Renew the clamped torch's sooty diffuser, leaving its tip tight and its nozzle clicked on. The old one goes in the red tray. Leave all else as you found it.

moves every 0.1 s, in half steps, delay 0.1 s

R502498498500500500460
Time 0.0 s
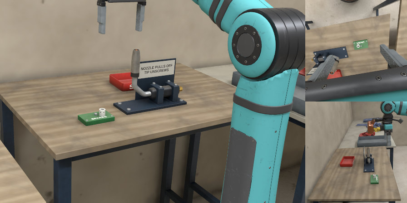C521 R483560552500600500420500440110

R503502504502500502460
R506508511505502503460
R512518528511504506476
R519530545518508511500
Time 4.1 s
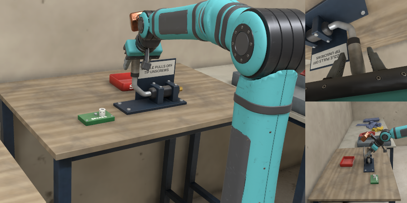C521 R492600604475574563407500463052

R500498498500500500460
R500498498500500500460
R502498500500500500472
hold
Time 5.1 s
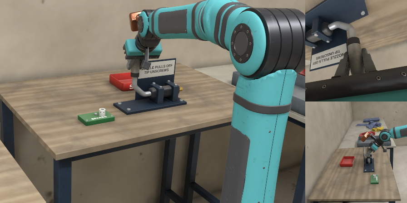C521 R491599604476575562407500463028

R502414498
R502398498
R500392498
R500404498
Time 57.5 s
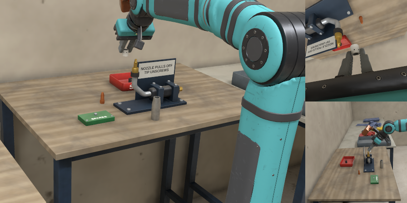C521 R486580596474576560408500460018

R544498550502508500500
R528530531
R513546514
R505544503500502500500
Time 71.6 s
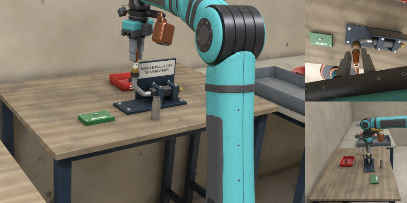C521 R493593601500600499530501595025

R500498498502358500500
R499496496502358500500
R499496496502358500500
R499496496500358500500
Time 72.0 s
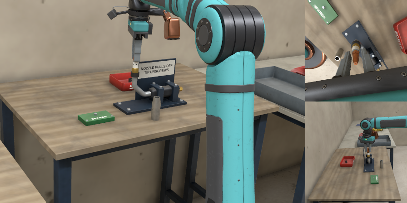C521 R493593601500600500450500586025

R500498498500356500500
R502496498500356500500
R502496498502356502500
R502496498502358502500
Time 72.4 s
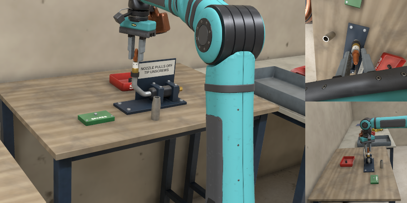C521 R493593601500600499405500530025

R500496498500358502500
R499498496500358500500
R499498496500358500500
R501498496500358500500
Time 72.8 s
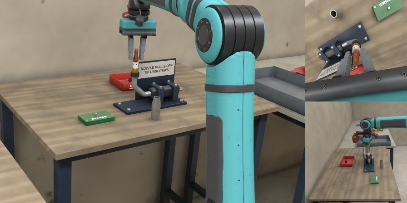C521 R493593601500600500419500441025

R502496498500356500500
R500498498500356500500
R500498498500356502500
R500498498500358502500
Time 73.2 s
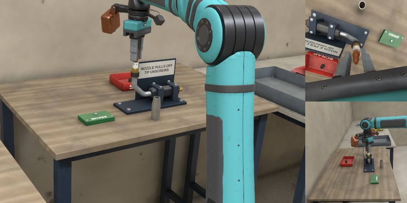C521 R493593601500600500490500401025

R502496498500358500500
R500496498500358500500
R500498498500360500500
R500498498500368500500
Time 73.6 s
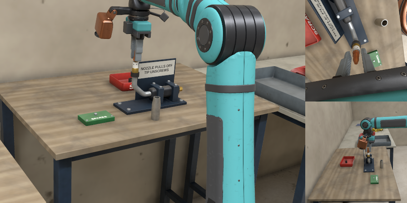C521 R493593601500600500558500419025

R502498498500384500500
R500496498500422500500
R500498498500460500475
hold
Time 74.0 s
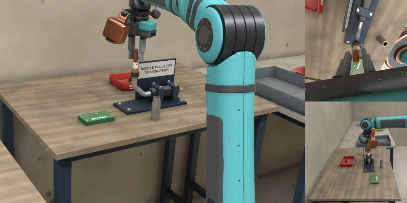C521 R493593601500600500591500460015

R499498496500504498500
R499498496500538500500
R499498496500574500500
R499498496500606500500
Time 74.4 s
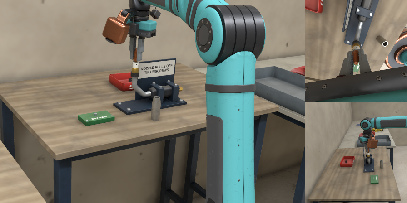C521 R493593601500600500583500444014

R499498496500626500500
R499498496500638500500
R499498496500642500500
R500498498500642500500
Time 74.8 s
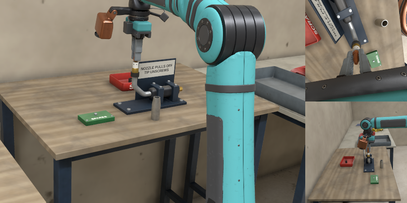C521 R493593601500600500521500402014

R500498498500642500500
R500498498500642500500
R500498498500644500500
R500498498500644500500
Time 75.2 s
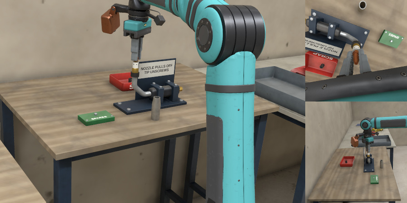C521 R493593601500600500442500418014

R500498498500642500500
R500498498500642500500
R500498498500642500500
R500498498500644500500
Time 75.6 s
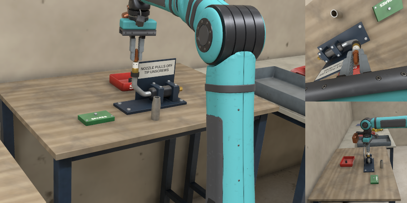C521 R493593601500600500401500488014

R500498498500644500500
R500498498500644500500
R500498498500642500500
R500498498500642500500
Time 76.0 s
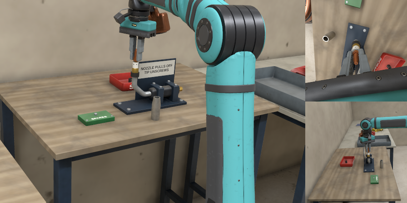C521 R493593601500600500425500566014

R500498498500642500500
R502498498500642500500
R502498498500642500500
R502498498500644500500
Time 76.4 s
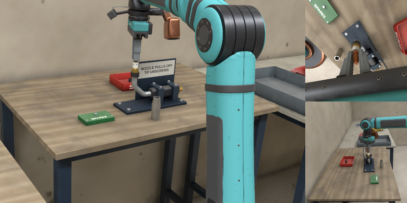C521 R493593601500600500498500600014

R502498498500642500500
R502498498500632500500
R502498498500614500500
R502498498500578500500
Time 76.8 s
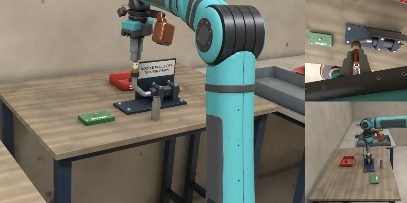C521 R493593601500600500573500568014

hold
hold
hold
hold
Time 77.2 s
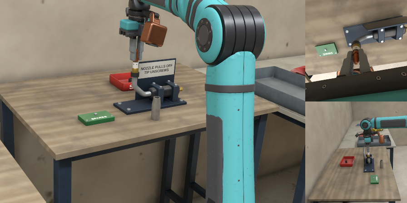C521 R493593601500600500581500559014

R501498496500500500500
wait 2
R501498496500498500511
R501498496500490500500
R500498498500462500500
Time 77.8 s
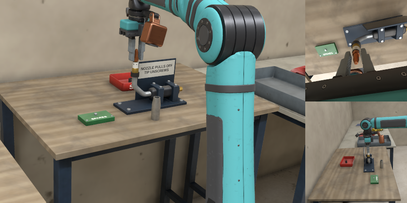C521 R493593600500600500579500561025

R500496498500428500500
R500498498500394500500
R500496498500372500500
R500496498500362500500
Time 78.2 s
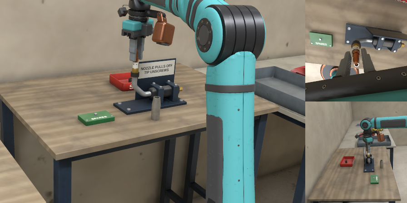C521 R493593601500600500539500592025

R500498498502358500500
R500498498502358500500
R499498496502358500500
R499496496500358500500
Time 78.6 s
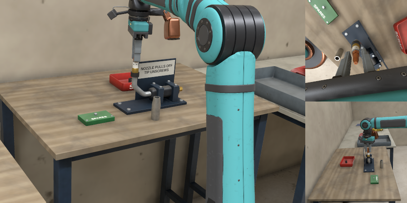C521 R493593601500600500450500586025

R499496496500358500500
R502496498500356500500
R502498498502356502500
R502498498502356502500
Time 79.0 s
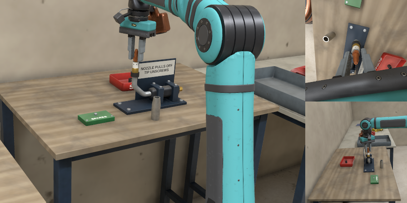C521 R493593601500600500402500520025

R500498498500358502500
R500496498500358500500
R500498498500358500500
R499498496500358500500
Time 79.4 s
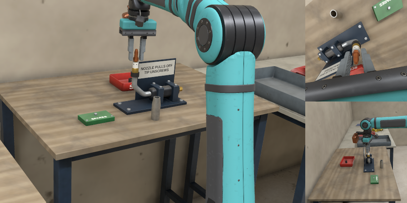C521 R493593601500600500419500441025

R501496496500358500500
R500496498500356500500
R500496498500356502500
R500498498500358502500
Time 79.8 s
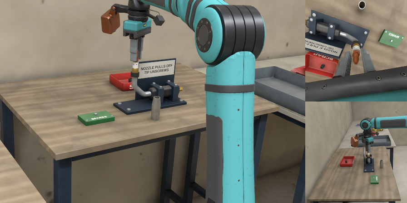C521 R493593601500600500490500401025

R502498498500358500500
R502498498500358500500
R500498498500358500500
R500498498500368500500
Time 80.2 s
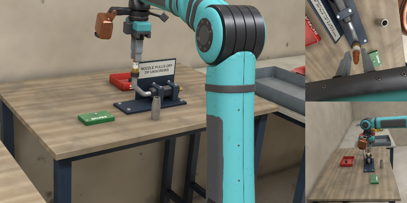C521 R493593601500600500566500425025

R500498498500384500500
R499498496500422500500
R499496496500460500475
hold
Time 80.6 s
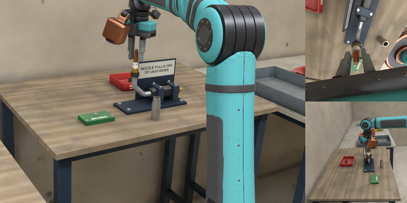C521 R493593601500600500592500460016

R502496498500506500500
R500498498500538500500
R500498498500572500500
R500498498500606500500
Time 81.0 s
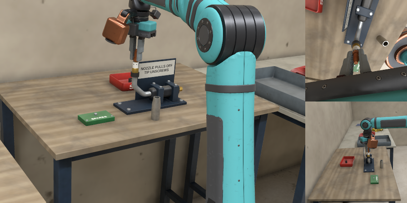C521 R493593601500600500583500444014

R500498498500626500500
R502498498500638500500
R502498498500642500500
R502498498500642500500
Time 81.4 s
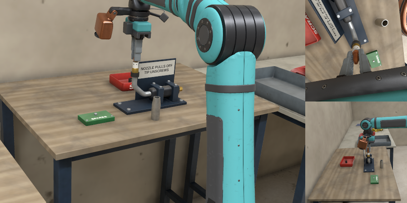C521 R493593601500600500511500401014

R502498498500642500500
R502498498500642500500
R502498498500644500500
R502498498500644500500
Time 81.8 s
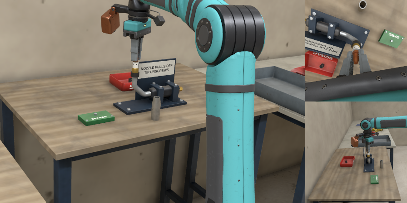C521 R493593601500600500434500425014

R501498496500644500500
R501498496500642500500
R499498496500642500500
R499498496500642500500
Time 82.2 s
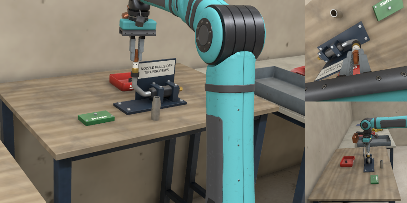C521 R493593601500600500400500499014

R499498496500642500500
R499498496500644500500
R499498496500644500500
R499498496500644500500
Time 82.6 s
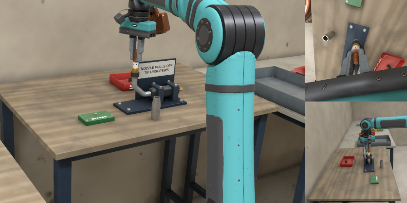C521 R493593601500600500425500566014

R500498498500642500500
R500498498500642500500
R500498498500642500500
R500498498500642500500
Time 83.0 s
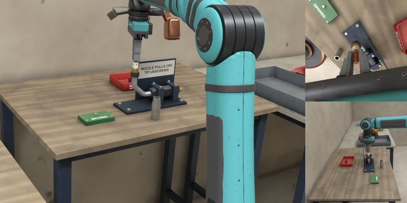C521 R493593601500600500498500600014

R500498498500642500500
R500498498500632500500
R500498498500616500500
R500498498500578500500
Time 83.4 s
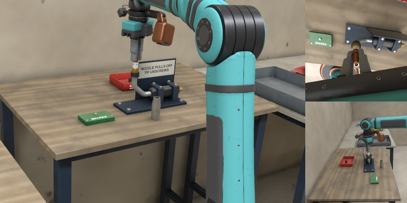C521 R493593601500600500574500568014

hold
hold
hold
hold
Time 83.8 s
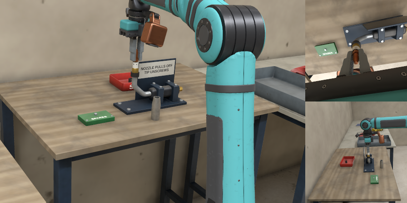C521 R493593601500600500581500559014

hold
R500498498500498500511
R500498498500492500500
R500496498500462500500
R499496496500428500500
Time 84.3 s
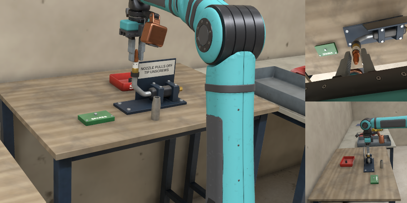C521 R493593601500600500579500561025

R499496496500394500500
R500498498502374500500
R502498498502362500500
R502498498500358500500
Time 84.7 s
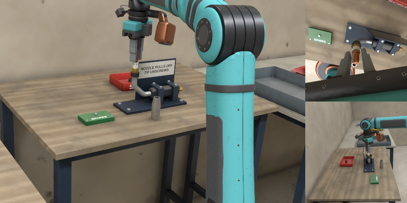C521 R493593601500600500530500595025

R501496496500358500500
R500496498500358500500
R500496498502358502500
R500498498502356502500
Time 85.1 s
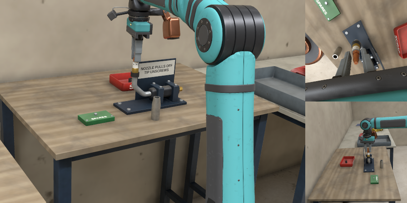C521 R493593601500600499450501586025

R499498496500356500500
R499498496500358500500
R500498498500358500500
R502496498502358502500
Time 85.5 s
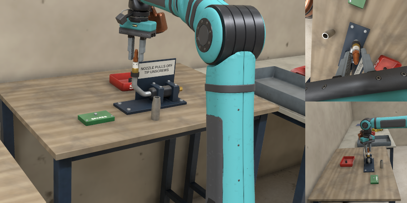C521 R493593601500600499402500521025

R502496498502356502500
R501496496500356500500
R500498498500358500500
R500498498500358500500
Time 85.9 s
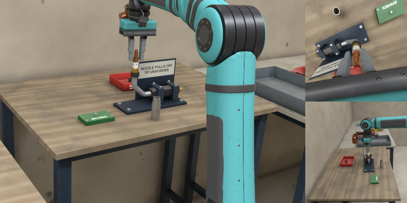C521 R493593601500600500426500433025

R500498498500358500500
R502496498500358500500
R500498498500358500500
R500498498500356500500
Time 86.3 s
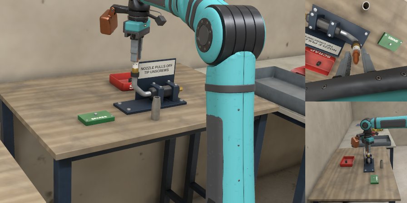C521 R493593601500600500489500401025

R499498496500356500500
R499496496500358500500
R502496498500368500500
R500498498500386500500
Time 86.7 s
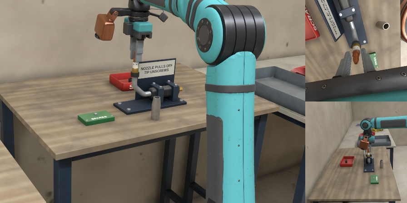C521 R493593601500600500573500432025

R500498498498424500500
R500498498498460500475
hold
R502498498500504500500
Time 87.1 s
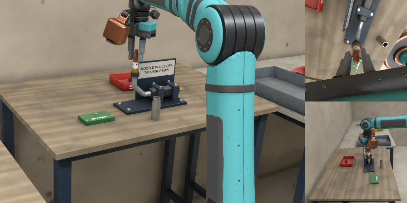C521 R493593601500600500591500459014

R500498498500538500500
R500498498500574500500
R500498498500606500500
R500498498500626500500
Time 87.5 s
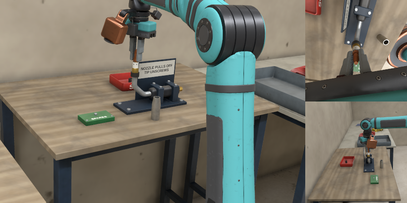C521 R493593601500600500573500431014

R500498498500636500500
R500498498500642500500
R502498498500642500500
R502498498500642500500
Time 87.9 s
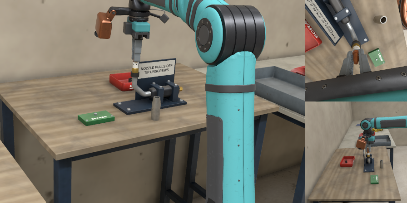C521 R493593601500600500501500400014

R502498498500642500500
R502498498500644500500
R500498498500644500500
R500498498500644500500
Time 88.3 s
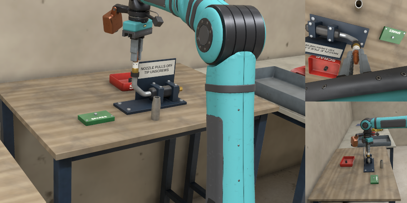C521 R493593601500600500434500425014

R499498496500642500500
R500498498500642500500
R500498498498642500500
R500498498500644500500
